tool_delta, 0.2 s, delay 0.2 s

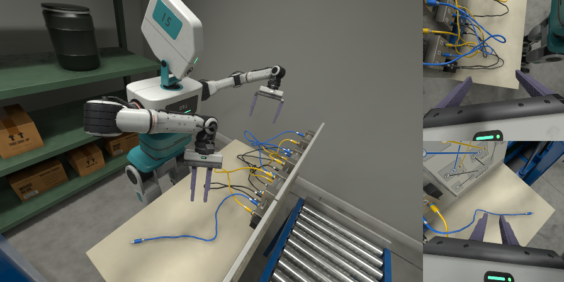R 34 571 433, 1 89 -46, -100 1 -1, 34. L 365 509 974, -15 91 -38, -93 0 38, 128. Base. Camera 764, 8 59 80, 99 -14 0

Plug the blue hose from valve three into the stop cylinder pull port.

R510598558473493554500 L500500500
